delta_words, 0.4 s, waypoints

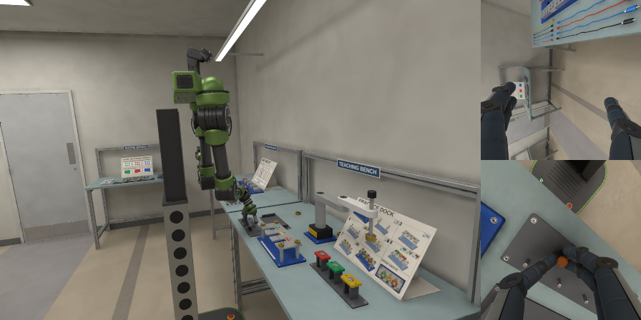R 24 666 1480, -5 100 3, -87 -6 50, 8, tips 0 -14 145, 12 12 147, -12 11 147. L -318 389 1899, -18 58 79, 13 82 -56, 126, tips 0 75 145, 12 -74 147, -12 -74 147. Base. Camera 1522, -1 16 99, 100 6 0

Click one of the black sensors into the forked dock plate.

R right 1 up 6 close 8t500509496i500494497m500494497 B500500500
